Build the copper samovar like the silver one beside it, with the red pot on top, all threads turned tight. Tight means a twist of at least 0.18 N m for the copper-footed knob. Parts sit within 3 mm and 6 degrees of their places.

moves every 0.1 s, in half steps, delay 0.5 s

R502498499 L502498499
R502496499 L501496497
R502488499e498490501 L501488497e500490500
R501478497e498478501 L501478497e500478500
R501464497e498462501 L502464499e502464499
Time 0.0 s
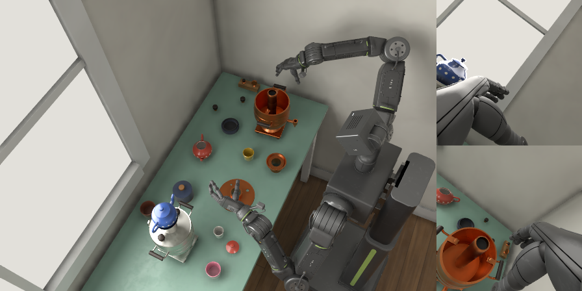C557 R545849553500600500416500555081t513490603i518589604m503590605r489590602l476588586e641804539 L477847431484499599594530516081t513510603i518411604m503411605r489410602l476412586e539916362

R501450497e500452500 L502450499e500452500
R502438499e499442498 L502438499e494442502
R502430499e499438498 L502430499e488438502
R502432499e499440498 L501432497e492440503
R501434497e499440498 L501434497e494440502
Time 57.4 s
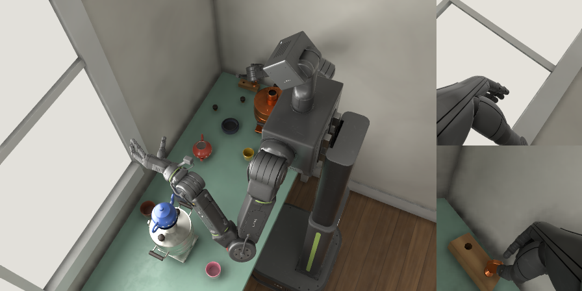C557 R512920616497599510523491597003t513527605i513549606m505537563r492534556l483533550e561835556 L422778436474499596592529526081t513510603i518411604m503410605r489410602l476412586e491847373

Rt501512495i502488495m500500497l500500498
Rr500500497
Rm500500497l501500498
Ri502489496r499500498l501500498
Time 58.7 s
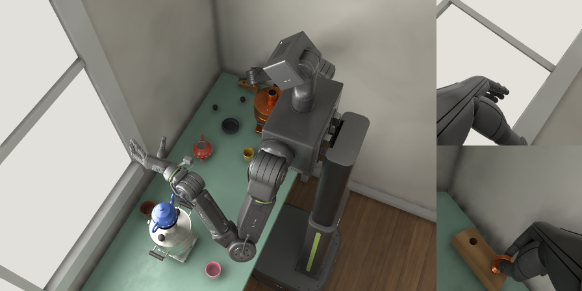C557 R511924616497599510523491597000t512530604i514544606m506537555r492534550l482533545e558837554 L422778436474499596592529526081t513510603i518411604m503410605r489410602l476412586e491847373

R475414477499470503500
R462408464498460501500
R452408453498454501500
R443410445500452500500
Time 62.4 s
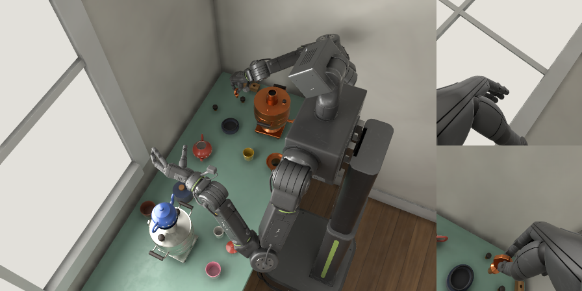C557 R496861548490599500422492562000t513530605i514545606m506538553r492536547l482535543e595816555 L446778424474499596592530526081t513510603i518411604m503410605r489410602l476412586e517847360

B451500500
B461500499
B472500499
B485500500
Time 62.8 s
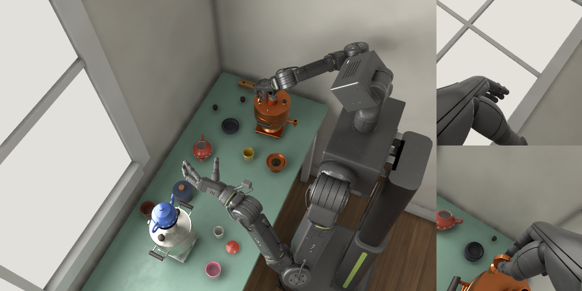C557 R521861535490599501422492562000t513530605i514545606m506538553r492536547l482535543e619817542 L471778411474498596592529525081t513510603i518411604m503410605r489410602l476412586e541847347

hold
hold
hold
hold
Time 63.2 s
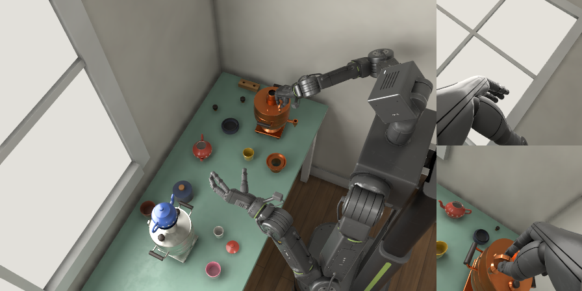C557 R539860526489599501422491562000t513530605i514545606m506538553r492536547l482535543e635817534 L488777402474498597592530525081t513510603i518411604m503410605r489410602l476412586e557847339

hold
hold
hold
hold
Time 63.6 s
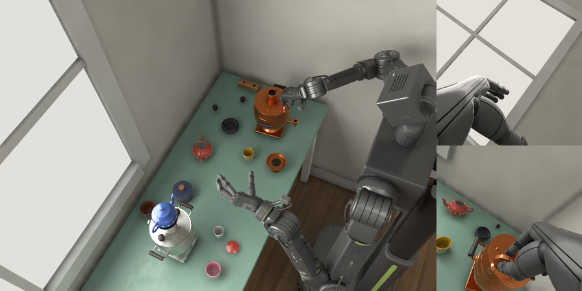C557 R540861526490599500422492562000t513530605i514545606m506538553r492536547l482535543e635817534 L489778401474499596592529525081t513510603i518411604m503410605r489410602l476412586e558847339

hold
R511520502
R525542506500498500500
R544574512500496500500
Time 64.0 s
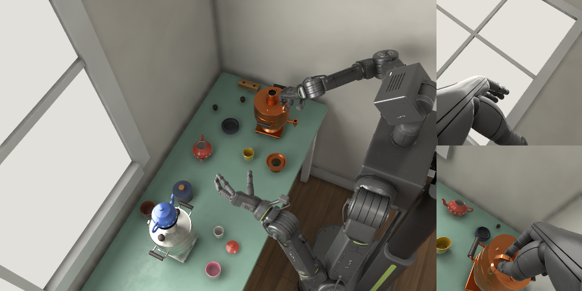C557 R540861525490599501422492562000t513530605i514545606m506538553r492536547l482535543e636816534 L490778401474499596592530525081t513510603i518411604m503410605r489410602l476412586e558847338

R556598517500494500500
R563614525500492500500
R565622535500488500500
R561618549500486500500t501512496
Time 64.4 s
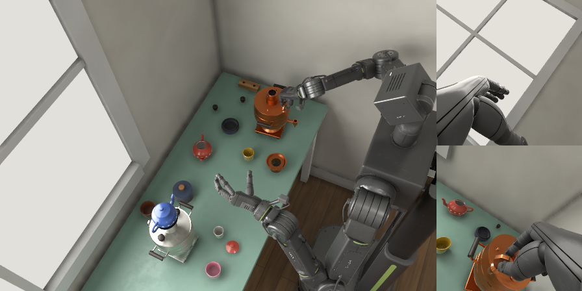C557 R540862526490599500422492562000t513530605i514545606m506538553r492536547l482535543e637817534 L489778401474499597592529525081t513510603i518411604m503410605r489410602l476412586e558847338

R554608560500486500500
R542586562
R530560555502492499500
R515534537
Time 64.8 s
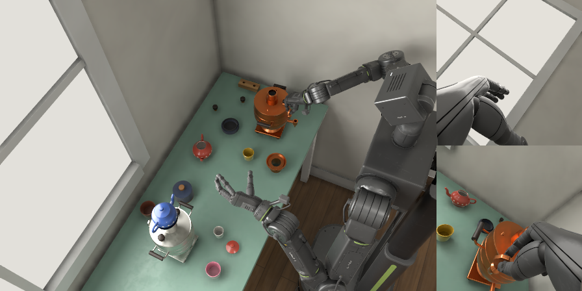C557 R548877529490599500420492559000t513530605i514545606m506538553r492536547l482535543e644817532 L489778401474499597592529525081t513510603i518411604m503410605r489410602l476412586e558847338

hold
R502504506500500500500
hold
R502498499
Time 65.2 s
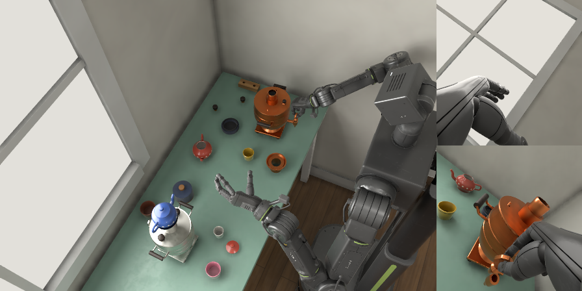C557 R556894538490599499416492554000t513530605i514545606m506538553r492536547l482535543e647818531 L489778401474499597592529525081t513510603i518411604m503410605r489410602l476412586e558847338

hold
hold
R498502501502498499500
R496506501503496501500
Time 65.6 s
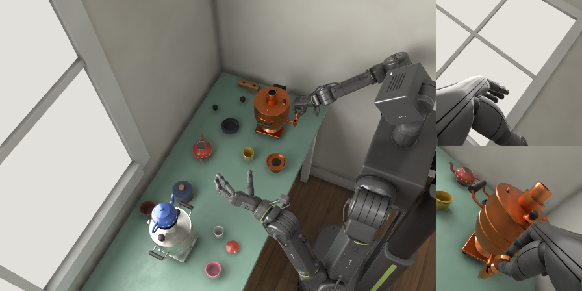C557 R557897542490600499415492553000t513530605i514545606m506538553r492536547l482535543e647818531 L489778401474499597592529525081t513510603i518411604m503410605r489410602l476412586e558847338

R492508503503494501500
R493510504503494501500
R495508504503494501500
R496508501
R500506500
R502506499500500500500
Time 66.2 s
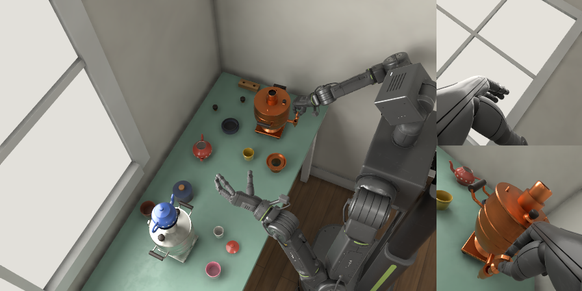C557 R557898542490600500415492552000t513530605i514545606m506538553r492536547l482535543e646819531 L489778401474499597592529525081t513510603i518411604m503410605r489410602l476412586e558847338

hold
R501504497
R501504497
R501504497
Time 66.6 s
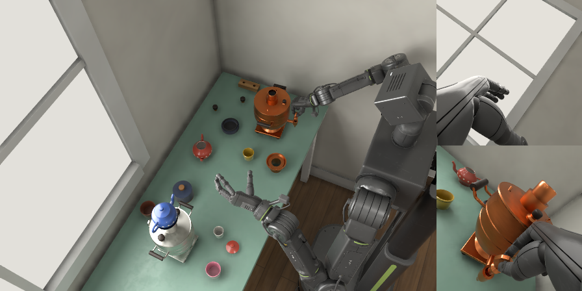C557 R556899543490599501413491549000t513530605i514545606m506538553r492536547l482535543e645820530 L489778401474499597592529525081t513510603i518411604m503410605r489410602l476412586e558847338

R502506499
R502510499
R502512499
R501514497
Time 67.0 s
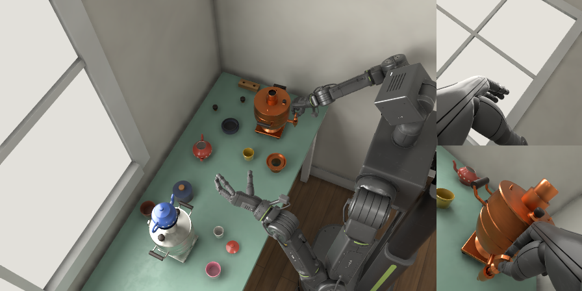C557 R556900543490599500413491549000t513530605i514545606m506538553r492536547l482535543e645821530 L489778401474499597592529525081t513510603i518411604m503410605r489410602l476412586e558847338

R501512497
R501508497
R502506499
R502504499
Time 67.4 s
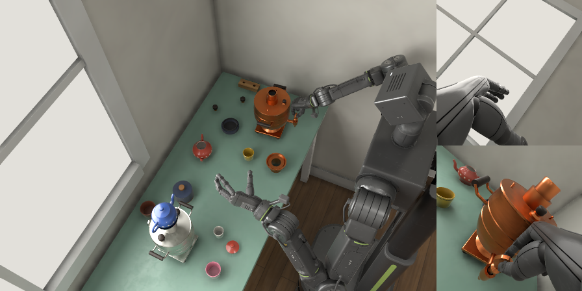C557 R556902543490599500413491549000t513530605i514545606m506538553r492536547l482535543e645821530 L489778401474499597592529525081t513510603i518411604m503410605r489410602l476412586e558847338

R502504499
R501504497
hold
hold
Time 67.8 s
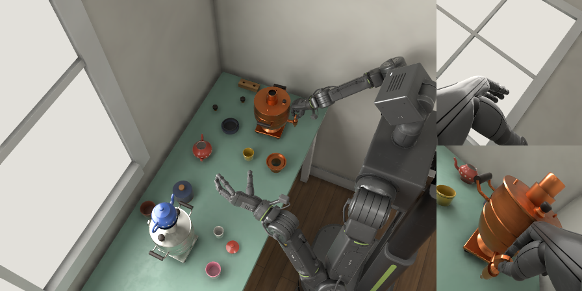C557 R556904543490599500413491549000t513530605i514545606m506538553r492536547l482535543e644823529 L489778401474499597592529525081t513510603i518411604m503410605r489410602l476412586e558847338

Ri501490497
Rt501506498i501495498
Rt500499500i501500500
Ri500501500
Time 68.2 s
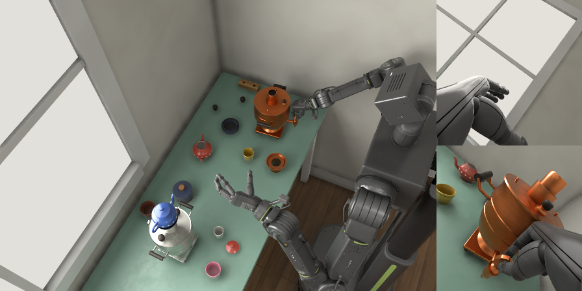C557 R556905543490599500413491549000t513530605i514545606m506538553r492536547l482535543e644823529 L489778401474499597592529525081t513510603i518411604m503410605r489410602l476412586e558847338

Rt500499500i500503500
Rt500499500i499504500
Rt500498500i499505500
Rt500495499i498512499m500499504r500499501l500499503
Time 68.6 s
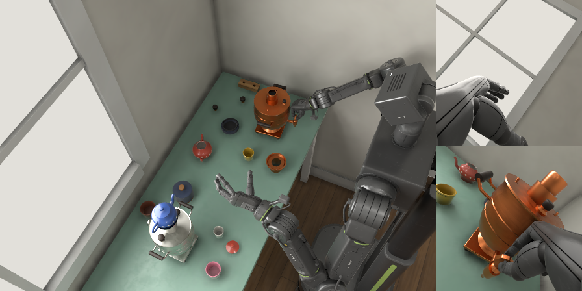C557 R556905543490599500413491549000t513529605i514545606m506538553r492536547l482535543e644823529 L489778401474499597592529525081t513510603i518411604m503410605r489410602l476412586e558847338

Ri498513498m500500505r500498505
Rt500499500i499507498m500500505r500499504l501498503
Rt500502500i500502499m500498504r500499506l501499504
Ri500498501m500499503
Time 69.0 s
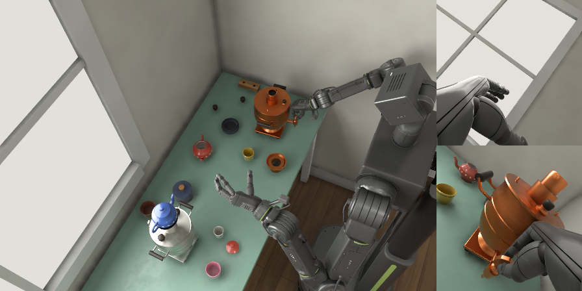C557 R556905543490599500413491549002t512527605i514545606m506538553r492536547l482535543e644823529 L489778401474499597592529525081t513510603i518411604m503410605r489410602l476412586e558847338

Rm500499503r500499504
R502492499l500500501
R504480499l500500501e501482510
R504464499m499501501
